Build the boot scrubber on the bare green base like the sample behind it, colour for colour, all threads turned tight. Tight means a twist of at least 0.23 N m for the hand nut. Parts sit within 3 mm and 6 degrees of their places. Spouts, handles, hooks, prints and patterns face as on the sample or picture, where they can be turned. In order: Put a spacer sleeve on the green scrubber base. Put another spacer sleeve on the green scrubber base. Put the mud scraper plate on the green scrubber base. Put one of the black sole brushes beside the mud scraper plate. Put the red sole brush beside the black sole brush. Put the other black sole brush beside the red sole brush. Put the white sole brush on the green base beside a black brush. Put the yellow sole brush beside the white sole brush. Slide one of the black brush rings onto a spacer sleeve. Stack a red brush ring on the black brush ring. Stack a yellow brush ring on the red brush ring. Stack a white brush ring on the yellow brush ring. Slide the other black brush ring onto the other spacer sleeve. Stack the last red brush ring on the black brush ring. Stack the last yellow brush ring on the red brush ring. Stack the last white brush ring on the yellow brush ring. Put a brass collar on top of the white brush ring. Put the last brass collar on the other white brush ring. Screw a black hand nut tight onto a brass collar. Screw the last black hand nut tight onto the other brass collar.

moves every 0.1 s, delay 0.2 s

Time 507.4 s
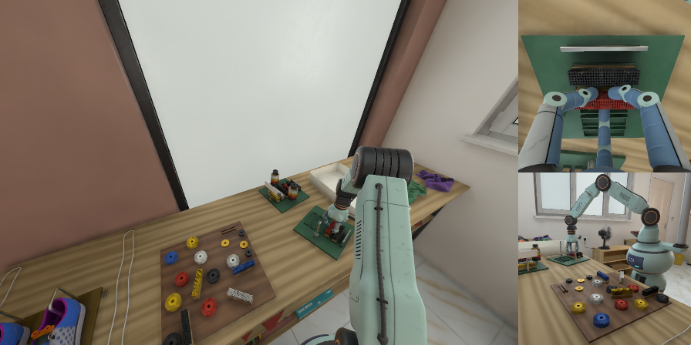C536 R593685388500600500404500472023t500480645i515506644m480511646e569560333

hold
Rt500502499i497500499m505497498
R499499501t500499500i500499500m500499500
R499498501t500498500i502501500m498501500
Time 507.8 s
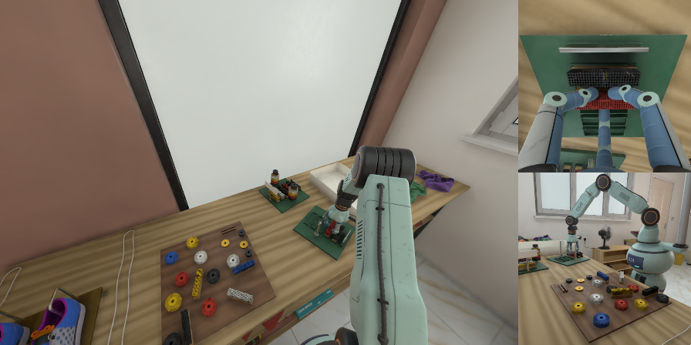C536 R593685388500600501404500472023t500481645i515506644m480511646e569560333

R500496501t500498500
R500488500
R499476500
R497462498i503502501
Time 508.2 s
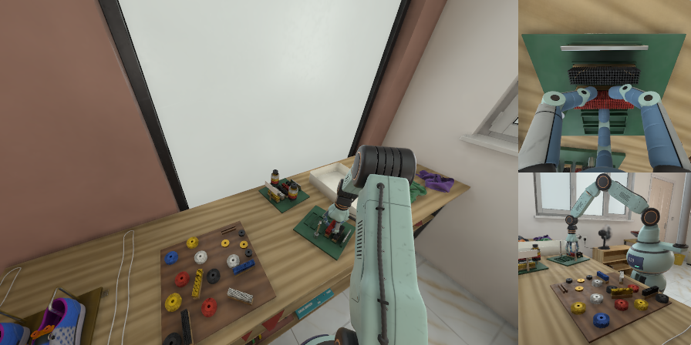C536 R593683388500600501404500472027t500478645i517506644m478512646e569559332

R494451496500499500500t500498501i504504501
R485449491500496500500t500497502i504505502
R475455485499494500500t500493502i506506502m496503501
R464467478499492500500m496503500
